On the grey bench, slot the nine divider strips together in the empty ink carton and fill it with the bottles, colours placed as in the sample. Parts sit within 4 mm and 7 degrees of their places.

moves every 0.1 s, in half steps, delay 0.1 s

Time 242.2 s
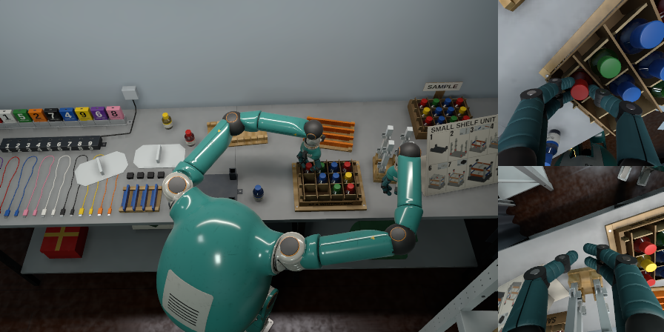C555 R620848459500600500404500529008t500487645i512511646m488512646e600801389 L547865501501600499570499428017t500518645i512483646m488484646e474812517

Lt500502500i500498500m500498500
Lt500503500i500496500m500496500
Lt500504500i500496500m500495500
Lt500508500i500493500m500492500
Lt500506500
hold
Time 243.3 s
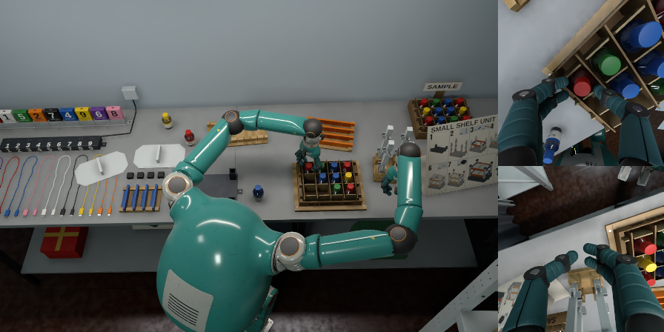C555 R620848459500600500404500529008t500487645i512511646m488512646e600801389 L546862501501600499570499428036t500527646i512474647m488474647e473811517

L423470538
L407484548
L403494549
L401498549
L401500549
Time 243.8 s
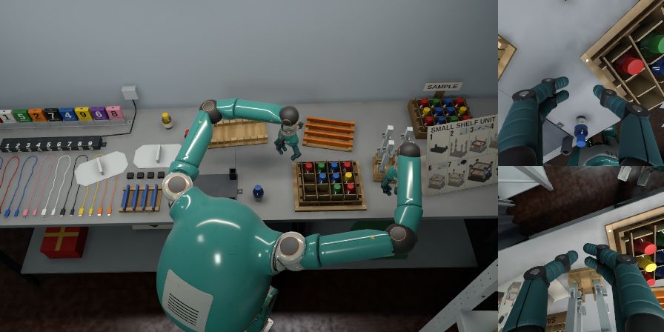C555 R620848459500600500404500529008t500487645i512511646m488512646e600800389 L523856513501600500570499428036t500527646i512474647m488474647e453806528

L401500549
L403500549
L403500549498500502500e400494505
Re498496500 L401500549
L401498549
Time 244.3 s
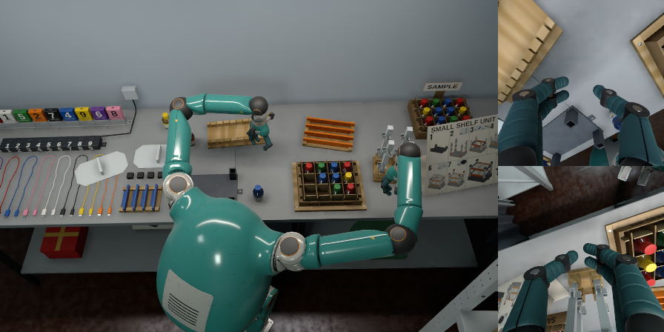C555 R620849459500600500404500529008t500487645i512511646m488512646e600801389 L495857526501600499570499428036t500527646i512474647m488474647e424807533

L401498551
L401502551
L403500549
L401500549
L401500549
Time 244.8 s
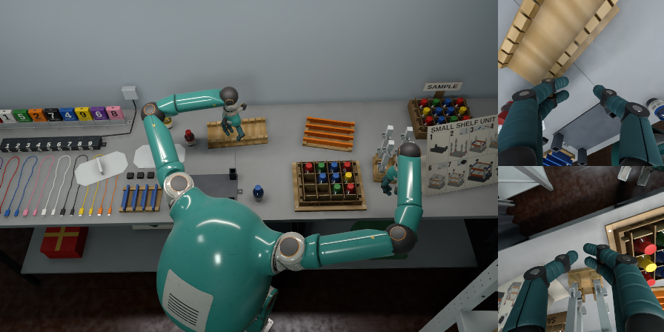C555 R620848459500600500404500529008t500487645i512511646m488512646e600800389 L468856540501600500570499428036t500527646i512474647m488474647e397807528

L401500549
L401500549500500502500
L401500549
L401500549
L401500549
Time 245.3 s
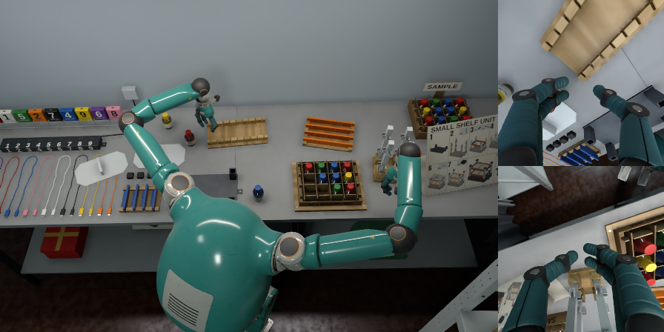C555 R620848459500600500404500529008t500487645i512511646m488512646e600800389 L440856554500600500569499428036t500527646i512474647m488474647e378806518

L401500547
L401500547
L401500549
L401500549
L403500547
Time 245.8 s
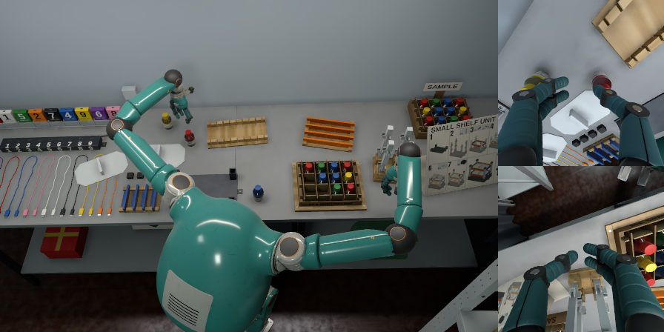C555 R620848459500600500404500529008t500487645i512511646m488512646e600800389 L413856567501600500570499428036t500527646i512474647m488474647e368805509

L409500544
L417502540500500502500
L439500530
L461500519
L482500510
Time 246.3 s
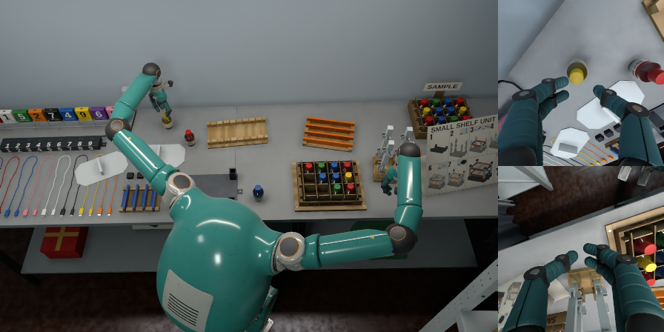C555 R620848459500600500404500529008t500487645i512511646m488512646e600800389 L391856578500600499569499428036t500527646i512474647m488474647e367805508

hold
hold
hold
hold
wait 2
L508508504
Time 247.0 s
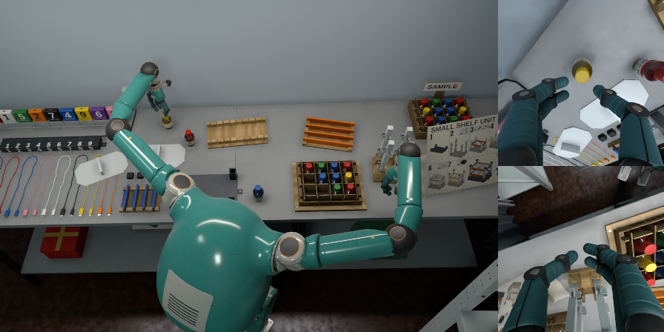C555 R620848459500600500404500529008t500487645i512511646m488512646e600800389 L390856579500600500569500428036t500527646i512474647m488474647e367805508

L514520508
L510530506
L504534504
L502530502
L500524500
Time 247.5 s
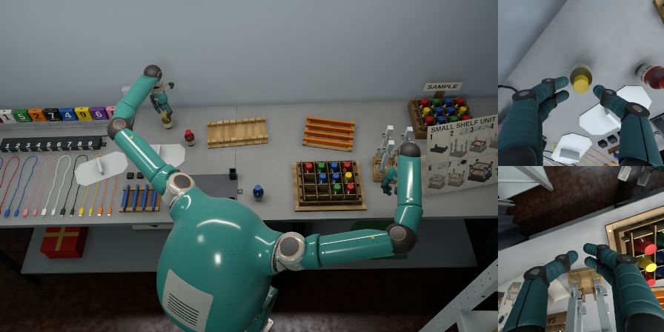C555 R620848459500600500404500529008t500487645i512511646m488512646e600800389 L392862580500600500570500428036t500527646i512474647m488474647e368806510

L500514498
hold
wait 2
Lt500495500i500505500m500505500
hold
Lt500495500m500505500
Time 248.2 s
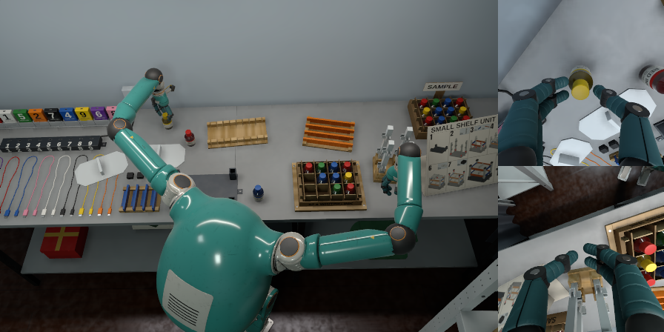C555 R620848459500600500404500529008t500487645i512511646m488512646e600800389 L392866580500600500570500428035t500527646i512474647m488475647e368807510

Lt500495500i500505500m500505500
Lt500495500i500505500m500505500
Lt500495500i500505500m500505500
Lt500499500i500505500m500505500
Li500505500m500501500
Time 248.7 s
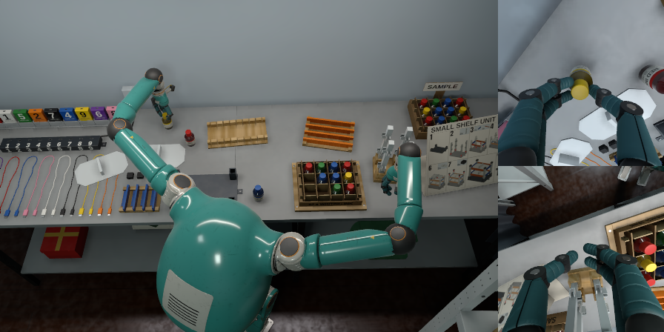C555 R620848459500600500404500529008t500487645i512511646m488512646e600800389 L392865580500600500570500428020t500519646i512482647m488482647e368807510

Lt500496498i500502499m500502499
Lt500491497i500504498m500504498
Lt500488496i500505498m500507498
Lt500491497i500505498m500505498
hold
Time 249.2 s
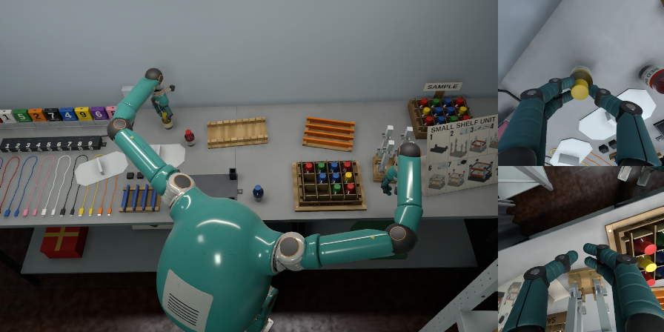C555 R620848459500600500404500529008t500487645i512511646m488512646e600800389 L392865580500600500570500428018t500518645i512483647m488483647e368807510

Lm500506498
L500488500i500506498
L500466500
L502438500t500492497
L508412498m500507498
L526410489t500491497i500507498
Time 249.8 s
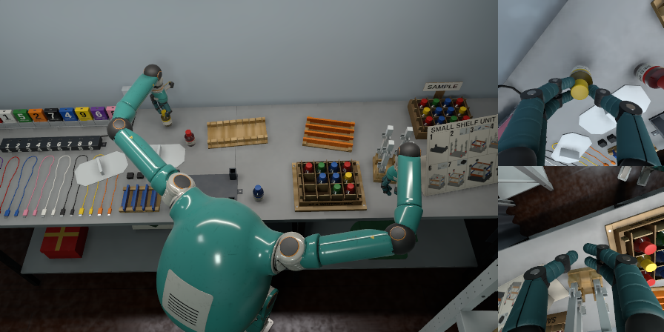C555 R620848459500600500404500529008t500487645i512511646m488512646e600800389 L392858580500600500569500428018t500518645i512483646m488483646e368806510

L555422473t500489496i500508497m500508497
L577446462
L589470456
L595488455
L599496453
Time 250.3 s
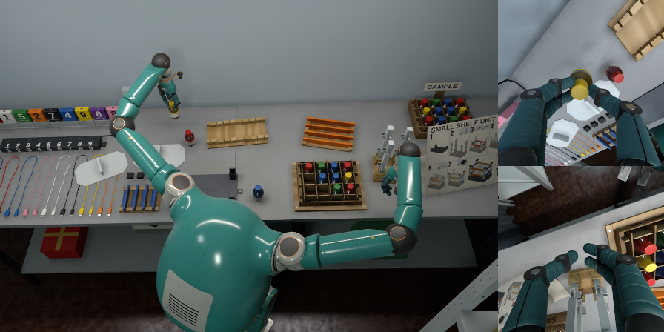C555 R620848459500600500404500529008t500487645i512511646m488512646e600800389 L408840572499600500569501428017t500517645i512483646m488483646e371804512

L599500453
L597500453500500498500e525500521
L597498451e531496523
L597498451
L597500451
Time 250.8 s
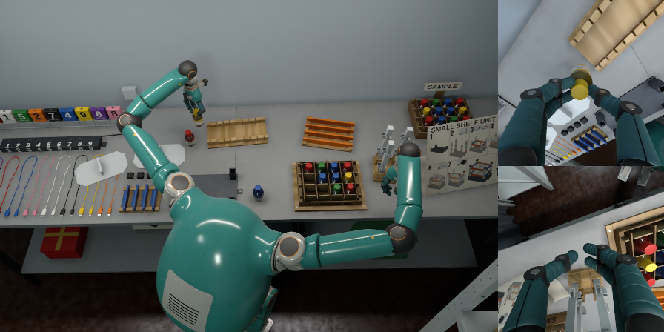C555 R620848459500600500404500529008t500487645i512511646m488512646e600800389 L435840559500600501569501428017t500517645i512483646m488483646e378805517

L597500449
L595498449
L595498449
L595500449
L595500449e575494524
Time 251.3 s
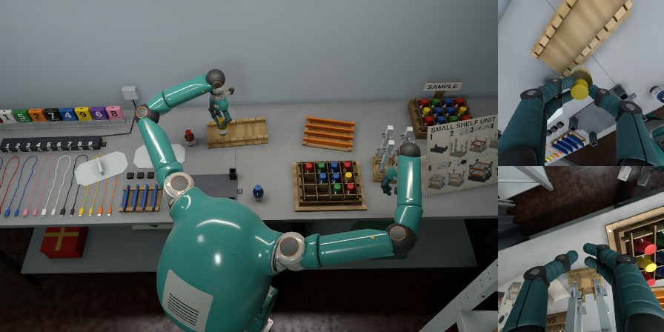C555 R620848459500600500404500529008t500487645i512511646m488512646e600800389 L462840544500600500569500428017t500517645i512483646m488483646e394806527

L595498447500500498500e580486518
L594498444e580480512
L594500444e582484508
L594500444e590488504
L594500444
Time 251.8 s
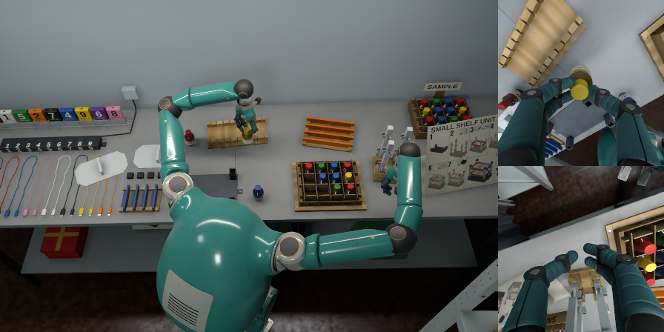C555 R620848459500600500404500529008t500487645i512511646m488512646e600800389 L488840530500600500569500428017t500517645i512483646m488483646e416803532

L592498444
L590500442
L590498440
L590500438502500498500
L588500438e587488466
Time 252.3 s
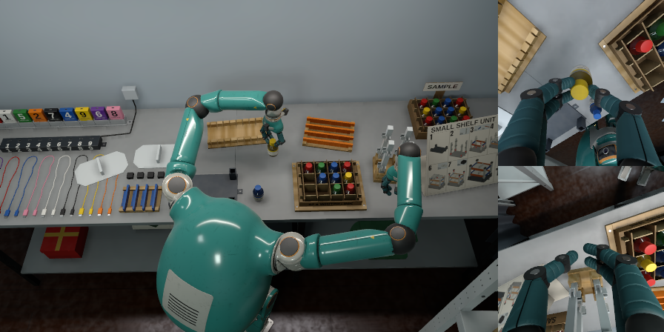C555 R620848459500600500404500529008t500487645i512511646m488512646e600800389 L513840514500600499569499428017t500517645i512483646m488483646e443801530

L586498436e587486458
L586498434e585490452
L580500434
L572502438
L557506452500498498500
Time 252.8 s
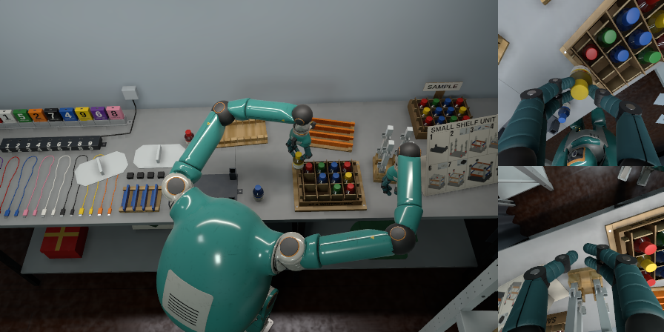C555 R620848459500600500404500529008t500487645i512511646m488512646e600800389 L537840496500600500569500428017t500517645i512483646m488483646e468799518

L537512469
L516512484
L504506494
hold
L500498500
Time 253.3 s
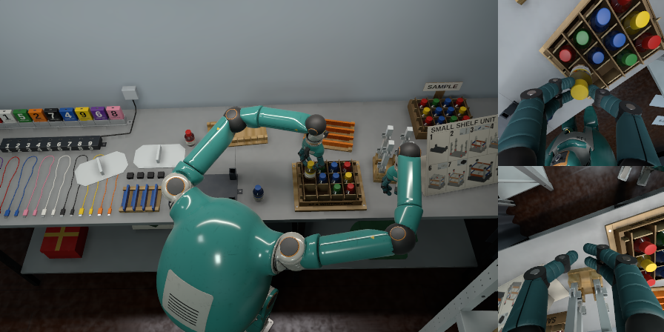C555 R620848459500600500404500529008t500487645i512511646m488512646e600800389 L546843488501600500570499429017t500517645i512483646m488483646e477800511

hold
hold
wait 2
L502512498
L502524498500500502500
L502526500
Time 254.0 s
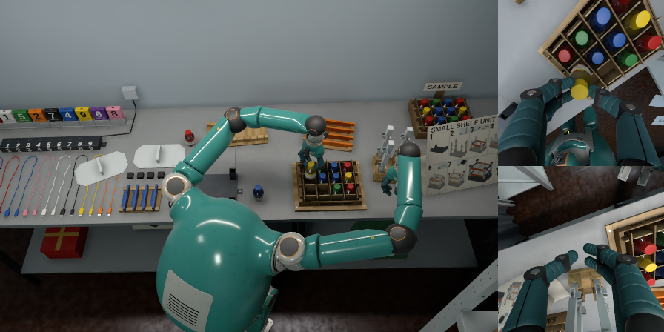C555 R620848459500600500404500529008t500487645i512511646m488512646e600800389 L547844488501600499570499429017t500517645i512483646m488483646e477800511

L500522500
L500522500
L500522500
L500528500
L500534500
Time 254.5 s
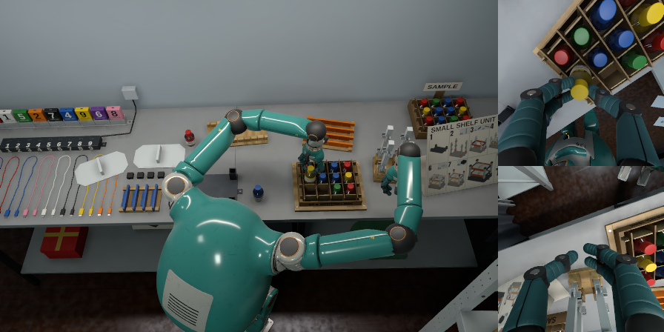C555 R620848459500600500404500529008t500487645i512511646m488512646e600800389 L547851488500600500570499429017t500517645i512483646m488483646e477804512

L500538500
L500538500500502500500
L500536500
L500532500
L500524500
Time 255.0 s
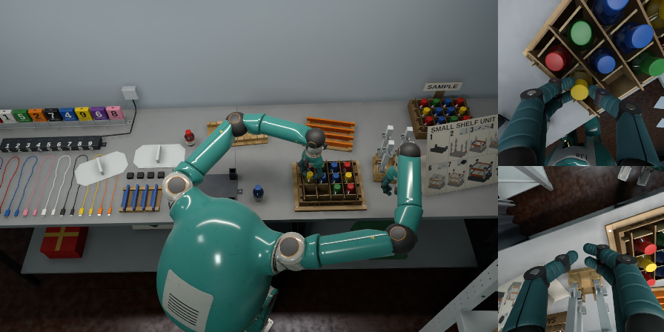C555 R620848459500600500404500529008t500487645i512511646m488512646e600800389 L547861488500600499570500428017t500517645i512483646m488483646e477809514

L500518500
L500508500
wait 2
Lt500492497i500506498m500506498
Lt500497499i500502499m500502499
L500502500t500501500i500499500m500499500
Lt500502500i500498500m500498500
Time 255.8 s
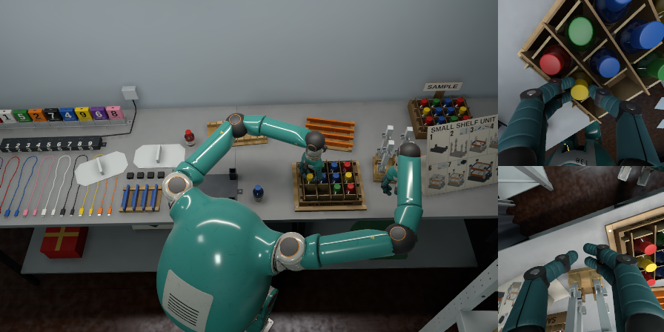C555 R620848459500600500404500529008t500487645i512511646m488512646e600800389 L547865488500600499570499428018t500518645i512483646m488483646e477811514

Lt500503500i500497500m500497500
Lt500504500i500496500m500496500
Lt500508500i500492500m500493500
Lt500506500i500494500
hold
hold
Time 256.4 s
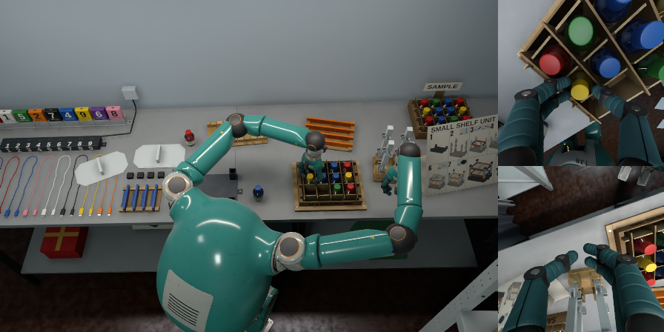C555 R620848459500600500404500529008t500487645i512511646m488512646e600800389 L547865488500600499570499428033t500526646i512476646m488476646e477812514

L498496502
L494478504
L484462508
L455462521
L427470536
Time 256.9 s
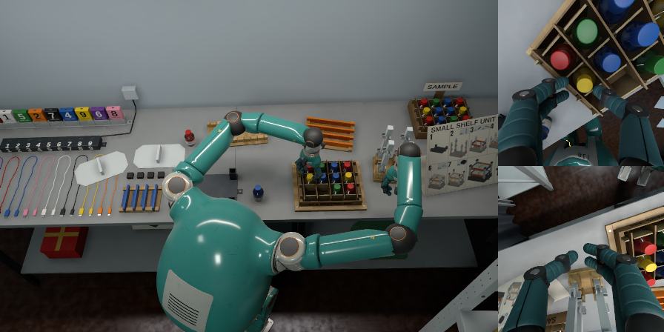C555 R620848459500600500404500529008t500487645i512511646m488512646e600800389 L544859489500600500569499428036t500527645i512474646m488474646e476809515

L413484546
L407494548
L407498548e405494543
L407498548
L405498547
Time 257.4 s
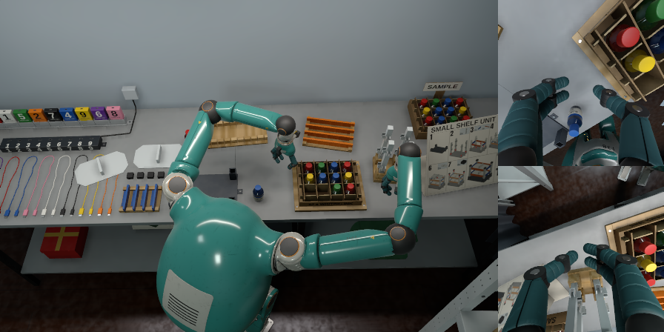C555 R620849459500600500404500529008t500487645i512511646m488512646e600800389 L519856502501600500570499428036t500527645i512474646m488474646e453807528

L405500547
L407500548
L407500548
L407500548
L405500549e392498491
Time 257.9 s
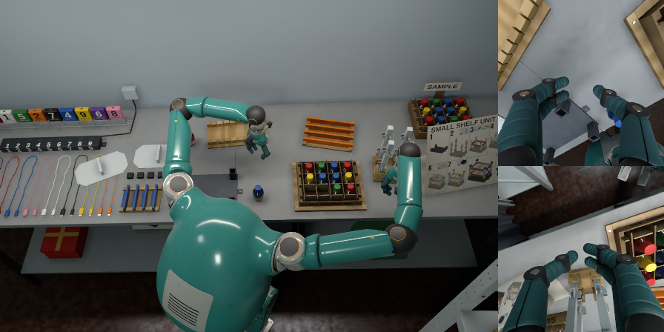C555 R620848459500600500404500529008t500487645i512511646m488512646e600800389 L493856515501600500570500428036t500527645i512474646m488474646e424808534

L405500549e396492481
L405500547498500502500
L405500547
L405498547
L405500547
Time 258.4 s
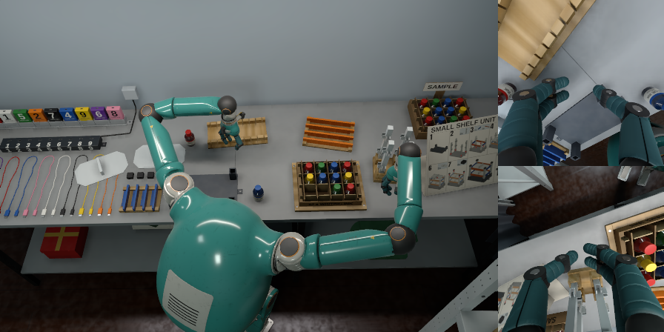C555 R620848459500600500404500529008t500487645i512511646m488512646e600800389 L466856528500600500570500428036t500527645i512474646m488474646e395807528

L405500547
L405500549
L407500548
L407500548
L407500548
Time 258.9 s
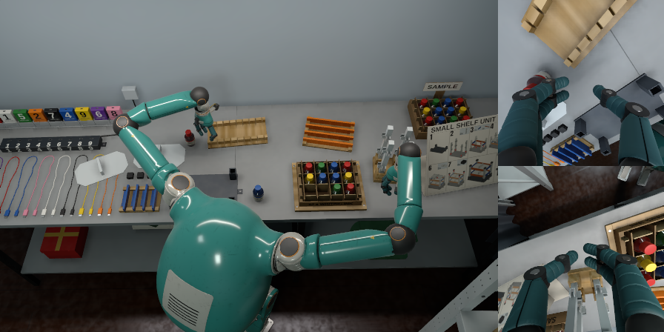C555 R620848459500600500404500529008t500487645i512511646m488512646e600800389 L440856541500600500570500428036t500527645i512474646m488474646e373805514

L411500544
L421502538
L443500529
L466500517
L484500508
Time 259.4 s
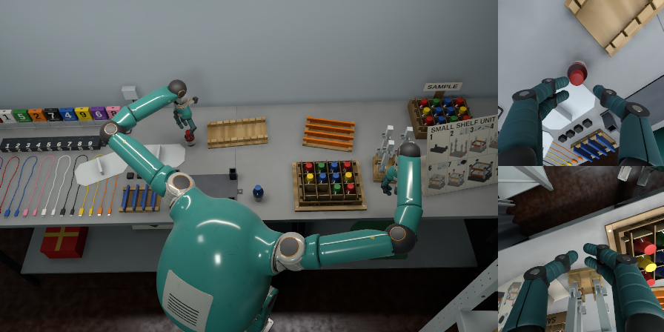C555 R620848459500600500404500529008t500487645i512511646m488512646e600800389 L420856551500600500570500428036t500527645i512474646m488474646e364802503

hold
L500500500
hold
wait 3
L506512502
L510524506
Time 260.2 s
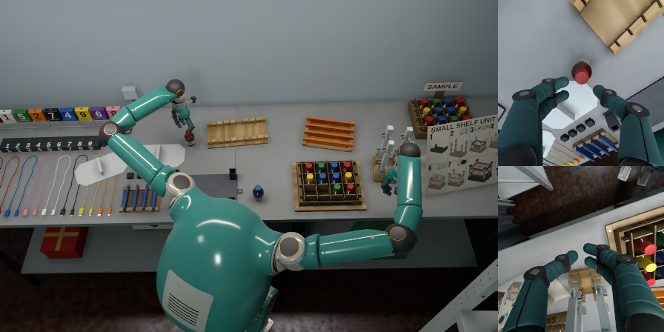C555 R620848459500600500404500529008t500487645i512511646m488512646e600800389 L419856552500600500570500428036t500527645i512474646m488474646e363802502

L506534504
L502536502
L500530500
L500524500
hold
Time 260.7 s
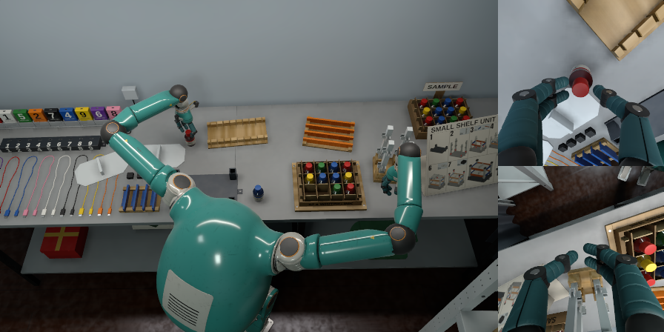C555 R620848459500600500404500529008t500487645i512511646m488512646e600800389 L420865553500600500570500428036t500527645i512474646m488474646e364803504

L500504500
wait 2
Lt500496500i500504500m500504500
Lt500495500
Lt500495500i500504500m500504500
Lt500495500i500504500m500504500
Lt500495500i500504500m500504500
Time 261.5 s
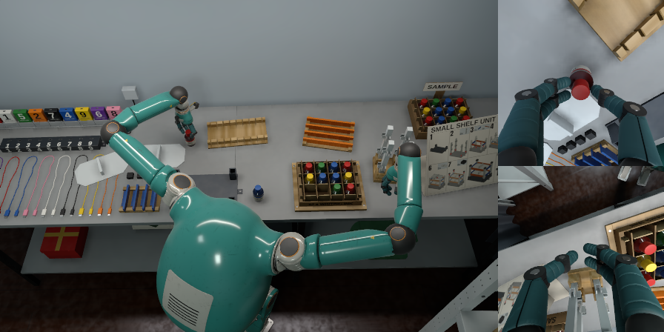C555 R620848459500600500404500529008t500487645i512511646m488512646e600800389 L420866553500600500570500428027t500522645i512478646m488478646e364803504

Lt500495500i500504500m500504500
Lt500501500i500504500m500504500
Lt500502500i500501500m500504500
Li500499500m500504500
Li500499500m500505500
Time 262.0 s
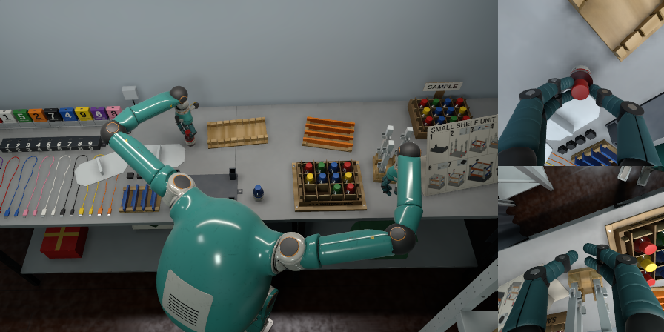C555 R620848459500600500404500529008t500487645i512511646m488512646e600800389 L420866553500600500570500428022t500521646i512482647m488483646e364803504

Lt500496499i500502500m500501500
Lt500493498i500505499m500503499
Lm500502499
Li500504499m500504498
L500496500t500494498i500505499m500505498
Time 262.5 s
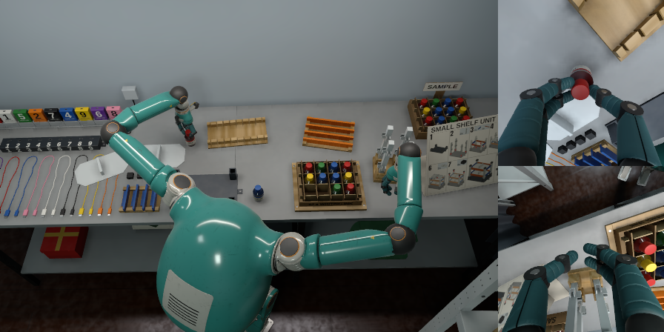C555 R620848459500600500404500529008t500487645i512511646m488512646e600800389 L420866553500600500570500428019t500519645i512483646m488484647e364803504

L500478500t500493498i500505498m500506498
L502454500t500492498i500506498
L504428498
L510410496t500492497m500506498
L534414485t500491497i500507498m500507498
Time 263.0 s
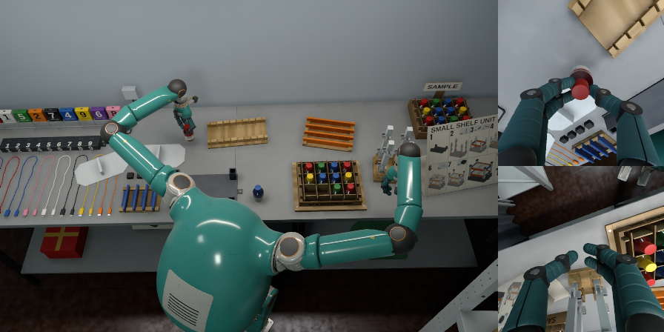C555 R620848459500600500404500529008t500487645i512511646m488512646e600800389 L420854552500600500570500428018t500519646i512483646m488485646e364803504

L559428474t500490496m500508497
L577452462i500508497e537502539
L589476456t500490496e545500543
L595490455
L595498455
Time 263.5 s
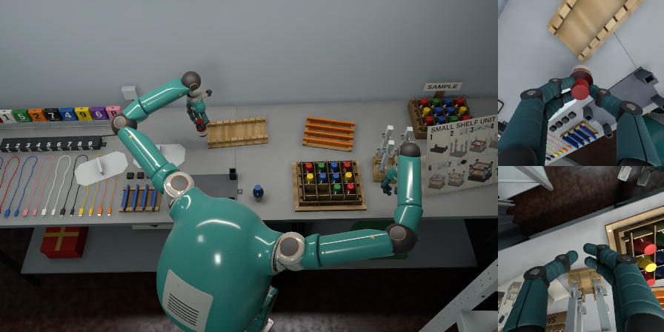C555 R620848459500600500404500529008t500487645i512511646m488512646e600800389 L439840543499600500569501428017t500518645i512483646m488485646e373803513

L595500453500500498500
L593500452
L593498450e575496538
L593498450e583492534
L593500450e587494530
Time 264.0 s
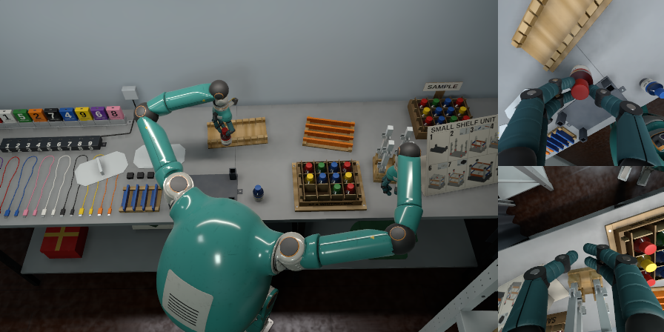C555 R620848459500600500404500529008t500487645i512511646m488512646e600800389 L465840530500600500570500428017t500518645i512483646m488485646e392803525

L593500450
L591500450
L591500448
L589500446500500498500
L589498446e592488496
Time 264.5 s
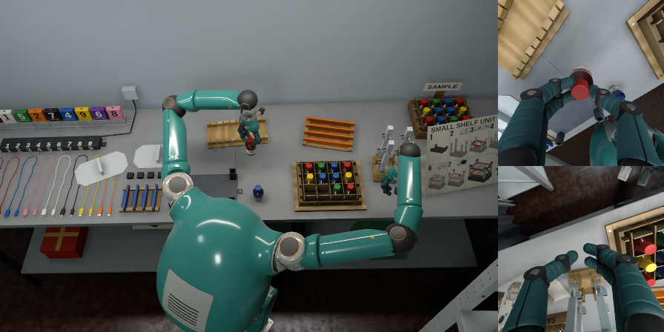C555 R620848459500600500404500529008t500487645i512511646m488512646e600800389 L491840516500600500570500428017t500518645i512483646m488485646e418802532

L589500446e592484488
L590500444
L588500444
L586500442500500498500
L584498440
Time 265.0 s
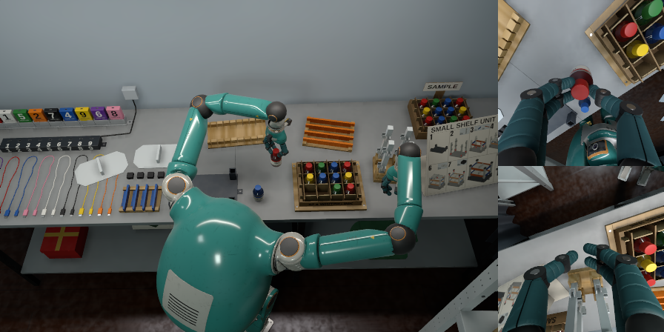C555 R620848459500600500404500529008t500487645i512511646m488512646e600800389 L515840501500600500570500428017t500518645i512483646m488485646e445800528

L584498438
L582498434
L578500432500500498500
L568502438
L557504446
